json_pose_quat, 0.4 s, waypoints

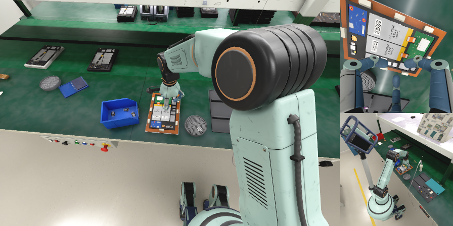R 470 254 62, 1 1 -100, 98 -20 1, 38, tips 0 -28 132, 23 13 133, -23 14 132. Base. Head 5 58. Camera 50 216 636, 53 5 -85, 9 -100 0
{"arm": {"position": [0.470, 0.254, 0.062], "rotation": [0.000, 0.773, 0.634, 0.006], "gripper": 0.038, "thumb": [0.000, -0.028, 0.132], "index": [0.023, 0.013, 0.133], "middle": [-0.023, 0.014, 0.132]}, "base": [0.000, 0.000, 0.000], "head": [0.086, 1.012]}

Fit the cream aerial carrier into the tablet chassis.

{"arm": {"position": [0.360, 0.137, 0.100], "rotation": [0.000, 0.759, 0.651, 0.003], "gripper": 0.042, "thumb": [0.000, -0.029, 0.132], "index": [0.025, 0.014, 0.132], "middle": [-0.026, 0.015, 0.132]}}
